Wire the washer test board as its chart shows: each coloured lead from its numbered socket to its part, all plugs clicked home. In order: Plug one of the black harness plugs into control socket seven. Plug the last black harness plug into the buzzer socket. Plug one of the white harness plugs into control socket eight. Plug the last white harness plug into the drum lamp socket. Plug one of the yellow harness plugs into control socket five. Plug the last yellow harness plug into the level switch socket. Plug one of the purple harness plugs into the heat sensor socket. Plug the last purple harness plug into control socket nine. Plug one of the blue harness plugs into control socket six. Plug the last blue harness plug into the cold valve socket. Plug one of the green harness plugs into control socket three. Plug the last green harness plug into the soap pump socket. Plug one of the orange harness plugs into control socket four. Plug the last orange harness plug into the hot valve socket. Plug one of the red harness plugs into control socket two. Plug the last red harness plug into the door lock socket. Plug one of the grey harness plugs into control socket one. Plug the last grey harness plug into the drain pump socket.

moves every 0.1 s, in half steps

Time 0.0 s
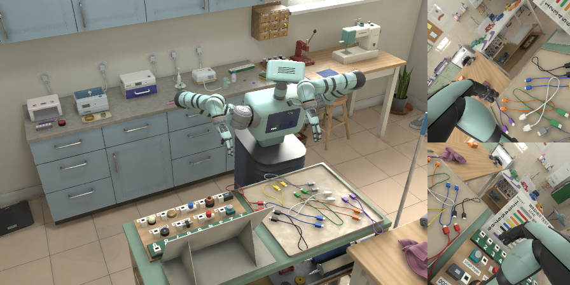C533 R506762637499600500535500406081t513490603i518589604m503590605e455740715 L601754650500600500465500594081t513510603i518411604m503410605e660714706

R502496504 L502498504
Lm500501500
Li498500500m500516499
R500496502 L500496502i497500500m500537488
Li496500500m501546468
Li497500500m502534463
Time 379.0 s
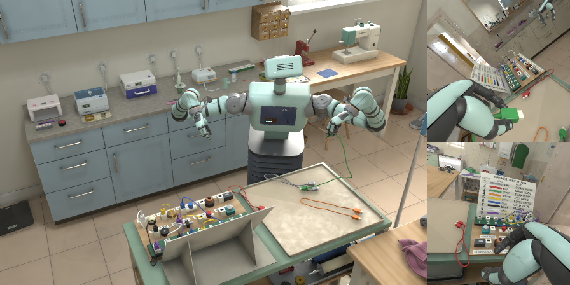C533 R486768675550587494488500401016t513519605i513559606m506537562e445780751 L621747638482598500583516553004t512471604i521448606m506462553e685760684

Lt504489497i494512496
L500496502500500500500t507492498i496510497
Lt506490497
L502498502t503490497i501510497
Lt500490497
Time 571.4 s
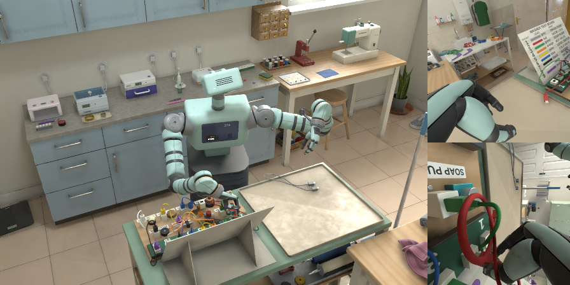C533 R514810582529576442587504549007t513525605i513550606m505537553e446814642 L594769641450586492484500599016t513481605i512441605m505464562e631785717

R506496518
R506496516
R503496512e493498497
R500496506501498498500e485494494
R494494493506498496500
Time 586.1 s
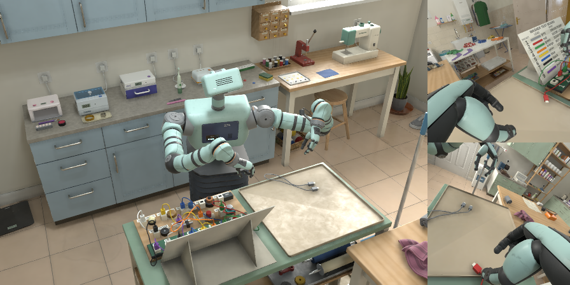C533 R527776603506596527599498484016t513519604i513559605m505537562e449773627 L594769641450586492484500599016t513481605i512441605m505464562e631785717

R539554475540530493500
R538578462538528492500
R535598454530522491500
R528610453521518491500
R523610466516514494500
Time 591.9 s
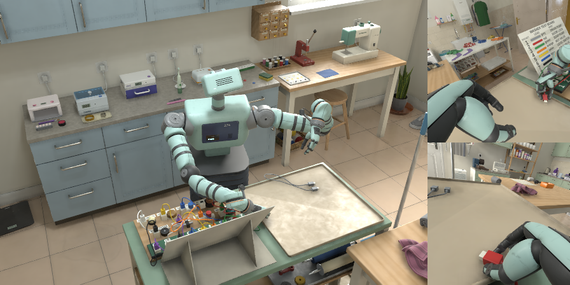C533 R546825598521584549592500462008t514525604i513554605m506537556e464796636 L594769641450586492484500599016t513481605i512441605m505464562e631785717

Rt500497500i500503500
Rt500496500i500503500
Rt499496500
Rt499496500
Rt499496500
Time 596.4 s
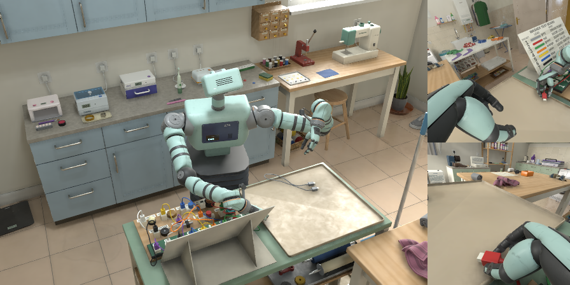C533 R545824596531579553582506443006t513526605i513553605m506537558e459799636 L594769641450586492484500599016t513481605i512441605m505464562e631785717

R499468502
R497466503
R497468503
R498480504
R498490504
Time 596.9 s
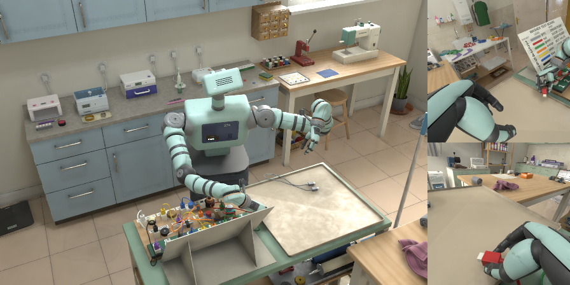C533 R545817596531579553582506443006t513526605i513553605m506537556e459796634 L594769641450586492484500599016t513481605i512441605m505464562e631785717

Rt501506498m500500499
hold
R497492501t502507498i501493498
R497472503t502509498i501491498m500501499
R496446505m500501498
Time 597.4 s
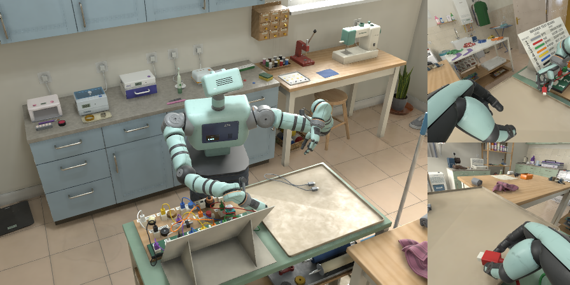C533 R545813596531579553582506443006t514527604i513553605m506537555e459795634 L594769641450586492484500599016t513481605i512441605m505464562e631785717

R491420505496498500500
R486400507492494503500t500510497i501490497
R479392515484488506500m500500499
R468396524475484507500t501512496i502488496
R455418529468478508500t501514495i502486495
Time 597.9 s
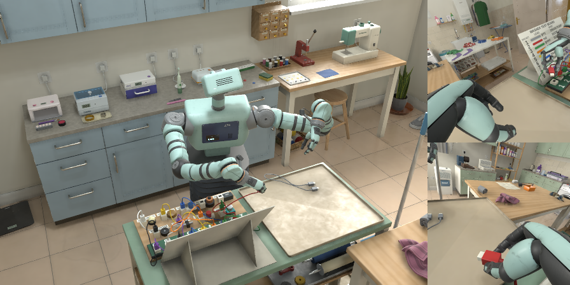C533 R539788599522588542587502451005t514527604i513553605m506538553e455783629 L594769641450586492484500599016t513481605i512441605m505464562e631785717

R447442534465474507500t502515494i503484494
R443462537463472506500t501517493i503482493
R441476538462472503500t502519493i504481493
R437486541461470501500
R435492542461468499500i502481492
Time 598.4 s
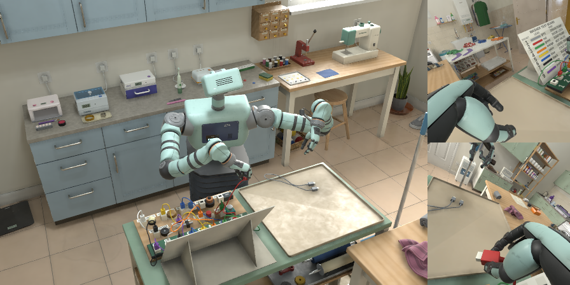C533 R523781608513599511597490476004t513528604i518552606m506538553e441782628 L594769641450586492484500599016t513481605i512441605m505464562e631785717

R433500541462468497500i499481492
R433506539464468493500e447548517
R433514539465466492500e449560524
R433526539463466489500e447570534
R434550537466466488500e447592549
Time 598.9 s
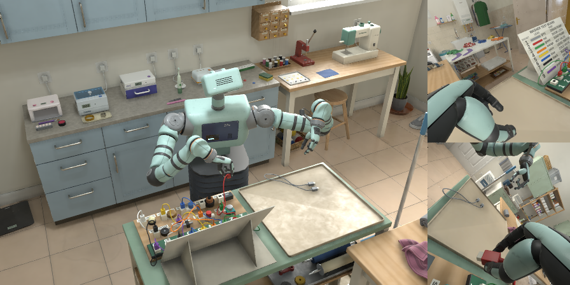C533 R507784616521596482598480508005t514527604i515552605m506538553e425796633 L594769641450586492484500599016t513481605i512441605m505464562e630785717

R440572535469468487500e455608566
R454586526476474490500e470608576
R471590518485482494500e485594576
R485578511493490497500e495570563
R493558506496496498500t503516494i501484494e501546544
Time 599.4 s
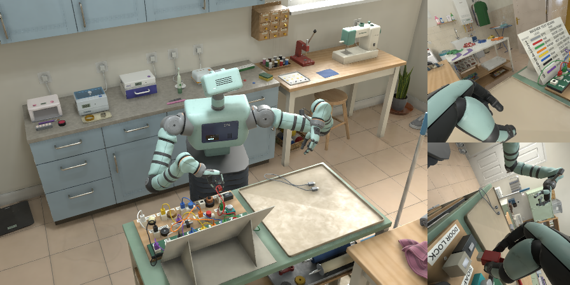C533 R497807622535589469591476532005t514527604i515552605m506538553e418822652 L594769641450586492484500599016t513481605i512441605m505464562e630785717

R497528503t503514495i501486495e501522522
R497508503t502508498i500492498
hold
hold
Ri501491497
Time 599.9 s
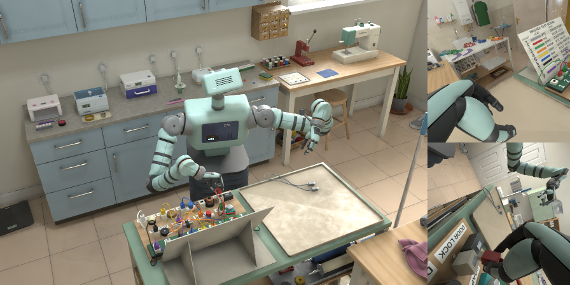C533 R497810622534589469591476533006t515527604i513553606m506538553e418825655 L594769641450586492484500599016t513481605i512441605m505464562e630785716

hold
R498496499
hold
hold
R499498502
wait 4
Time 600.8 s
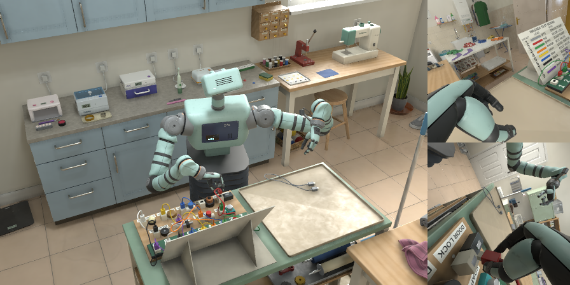C533 R498810622534589469591476532006t515527605i513553605m506538553e418825655 L594769641450586492484500599016t513481605i512441605m505464562e630785717

hold
R497498501497492501500t499508498i501493498
R496500500495484502500t499507498
R496500500492482503500
R496502500492482503500t500506498i501494498m500500501
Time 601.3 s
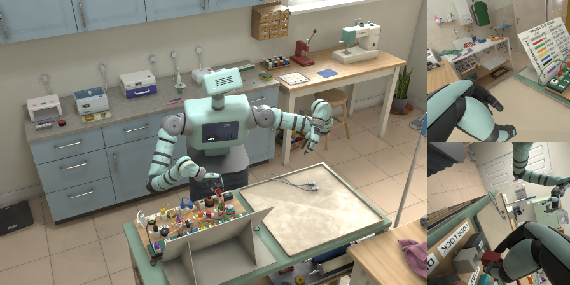C533 R497810621536588469588479543006t514527605i513553605m506538553e418824654 L594769641450586492484500599016t513481605i512441605m505464562e630785716

R496504500
R497504501
R496502500m500500501
R494498498i500495499
R494498498497500501500
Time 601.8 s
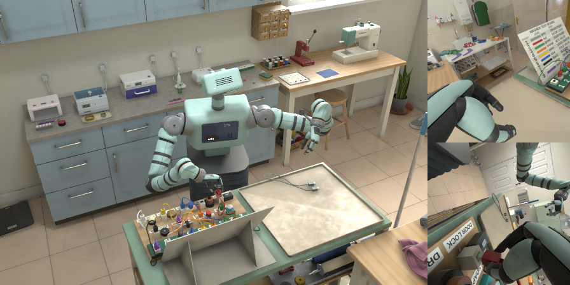C533 R497812621536588469586480546006t514527604i513553605m506538554e417823654 L594769641450586492484500599016t513481605i512441605m505464562e630785717

R496498498496498505500t500505499m500500501
R502498501494498515500i501494498
R508498501491498522500i501493498e511474470
R506498500493498517500
R504498502495498507500
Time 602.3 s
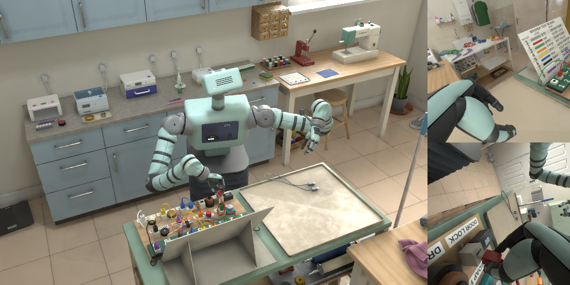C533 R498812620526590464587494549006t514527604i513553605m506537555e418819649 L594769641450586492484500599016t513481605i512441605m505464562e630785716

R500498504491500501500
R497500507486500496500
R493502510482500492500
R493502510479500489500
R493504510481500490500t501507498i501492498
